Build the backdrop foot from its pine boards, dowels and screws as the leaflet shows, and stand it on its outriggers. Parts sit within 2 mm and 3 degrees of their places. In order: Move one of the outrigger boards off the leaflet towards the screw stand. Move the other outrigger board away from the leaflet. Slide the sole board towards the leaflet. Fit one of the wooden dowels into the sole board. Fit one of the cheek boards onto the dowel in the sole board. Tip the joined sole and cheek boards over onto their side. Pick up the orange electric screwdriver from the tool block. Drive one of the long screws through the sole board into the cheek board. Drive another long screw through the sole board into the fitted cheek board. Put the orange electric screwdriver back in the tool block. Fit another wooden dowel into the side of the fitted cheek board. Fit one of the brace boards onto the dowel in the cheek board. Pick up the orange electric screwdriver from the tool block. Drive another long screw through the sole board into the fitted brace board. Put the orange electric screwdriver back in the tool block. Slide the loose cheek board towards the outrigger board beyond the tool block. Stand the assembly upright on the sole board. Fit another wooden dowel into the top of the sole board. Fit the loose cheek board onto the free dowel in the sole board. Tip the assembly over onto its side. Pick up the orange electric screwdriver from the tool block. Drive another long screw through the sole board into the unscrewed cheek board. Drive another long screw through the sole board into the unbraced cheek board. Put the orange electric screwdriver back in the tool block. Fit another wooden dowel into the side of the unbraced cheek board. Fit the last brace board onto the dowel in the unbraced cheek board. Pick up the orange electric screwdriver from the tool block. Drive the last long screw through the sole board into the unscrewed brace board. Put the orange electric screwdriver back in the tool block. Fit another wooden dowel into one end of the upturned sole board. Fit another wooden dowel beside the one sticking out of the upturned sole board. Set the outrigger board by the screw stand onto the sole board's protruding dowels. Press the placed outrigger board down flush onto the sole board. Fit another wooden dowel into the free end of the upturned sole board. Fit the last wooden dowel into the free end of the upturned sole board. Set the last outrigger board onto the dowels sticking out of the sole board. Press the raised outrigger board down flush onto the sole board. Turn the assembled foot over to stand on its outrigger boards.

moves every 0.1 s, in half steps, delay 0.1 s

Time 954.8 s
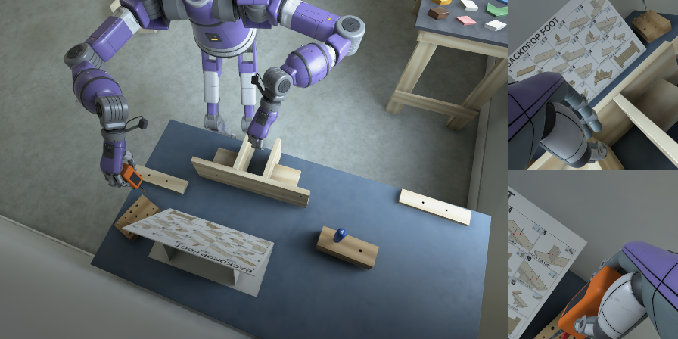C565 R386728351500600496468496405035t518524624i522574626m502574626r488560619e353696438 L487746390500600500553500584014t515468625i521439625m504439626r487438621e561702455

R443528428497490499500
R445528431497490499500
R452532438496490498500
R464536455497492499500
R477540470
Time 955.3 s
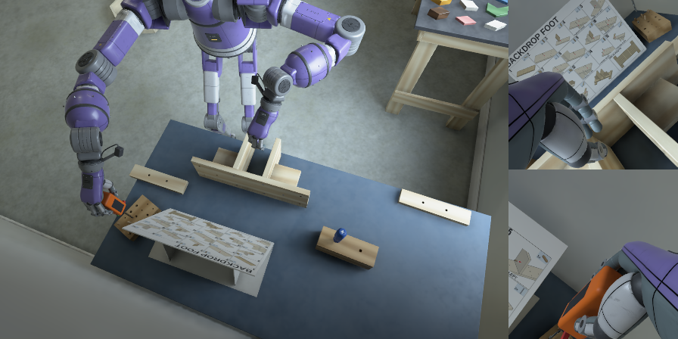C565 R372737333503600495477495403035t518524624i522574626m502574626r488560620e361699433 L487746390500600500553500585014t515468625i521439625m504439626r487438621e561702455

R490540485497498499500
R498534494
R500520500
R501510502
hold
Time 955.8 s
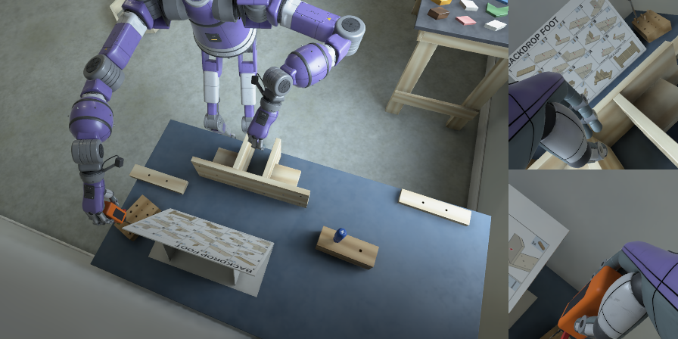C565 R369745330503600494479495402035t518524624i522574626m502574626r488560620e366702431 L487746390500600500554500584014t515468625i521439625m504439626r487438621e561702455

R502498499
hold
hold
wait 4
R501496502
hold
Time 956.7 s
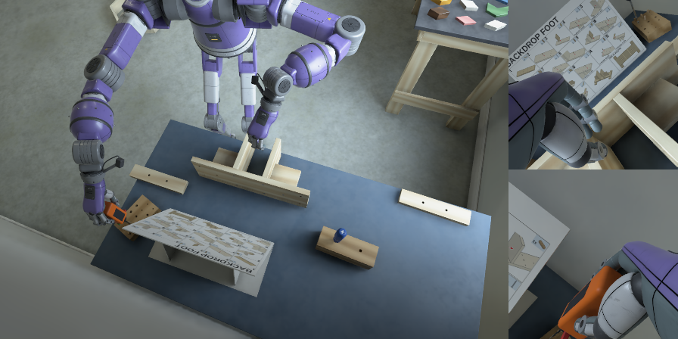C565 R370746330503600494479494402035t518524624i522574626m502574626r488560620e366703431 L487746390500600500553500584014t515468625i521439625m504439626r487438621e561702455

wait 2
R500500500
R500504500
R500508500
R498510501
R498512501
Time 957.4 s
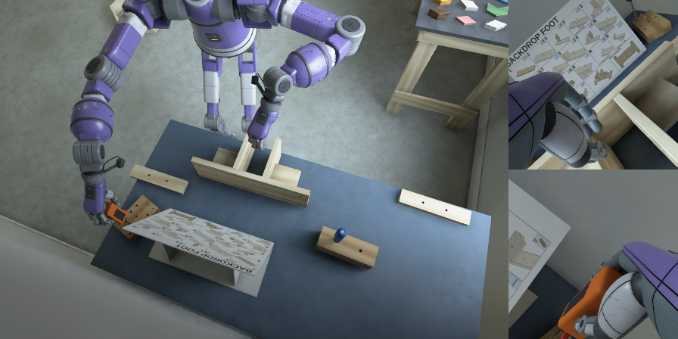C565 R370747330503600494479494402035t518524624i522574626m502574626r488560620e366703431 L487746390500600500553500584014t515468625i521439625m504439626r487438621e561702455

R500512500
R501512502
hold
R498510501
R498504501503500501500
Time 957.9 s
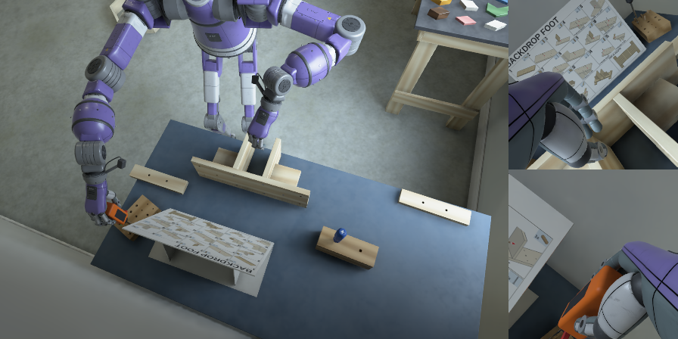C565 R370749330503600493479494402035t518524624i522574626m502573626r488560619e366704432 L487746390500600500553500584014t515468625i521439625m504439626r487438621e561702455

R498486501e499484498
R500472500
R500458500
R501454502
R500452500
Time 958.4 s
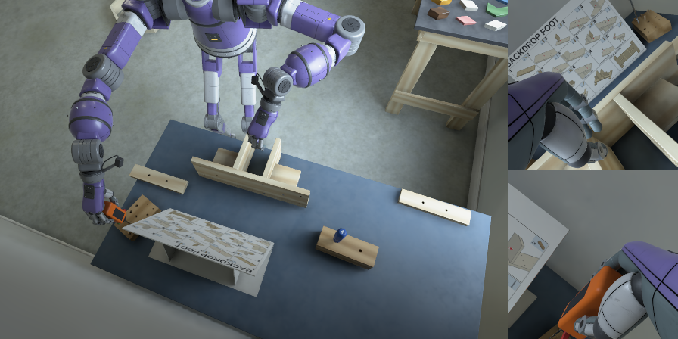C565 R369743330503600494479495402035t518524624i522574626m502574626r488560620e366700431 L487746390500600500554500584014t515468625i521439625m504439626r487438621e561702455

R500456500
R500466500
R500476500
R501488502
hold
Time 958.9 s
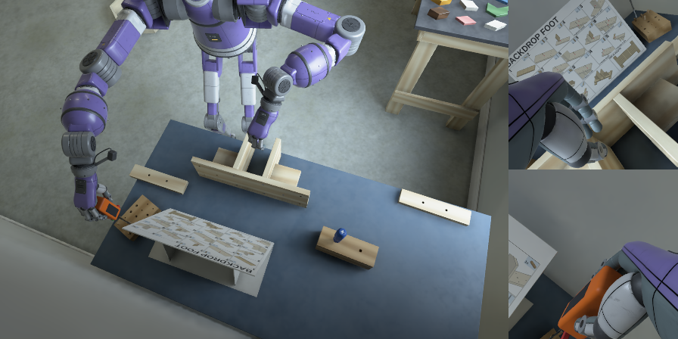C565 R370734330503600494479495402035t518524624i522574626m502574626r488560620e366696431 L487746390500600500553500584014t515468625i521439625m504439626r487438621e561702455

hold
hold
R500498500 L499484498t500505500i500495501m500495500r500494500
L497466495t500511500i500489501m500489500r500489500
L492444491500498500500t500514500i500486500m500486500r500487500
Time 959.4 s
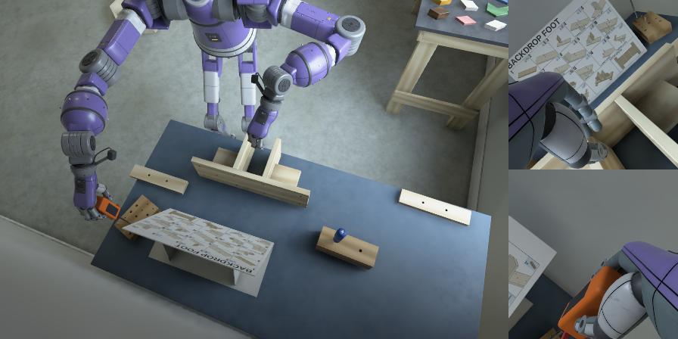C565 R369734330503600494479495402035t518524624i522574626m502574626r488560620e366696431 L487743390500600500553500584019t515470625i521436626m504436626r487435621e561702455

L482430491500496500500r500490500
L463444506r500495500
L443470523
L424490538
L417504545500498500500
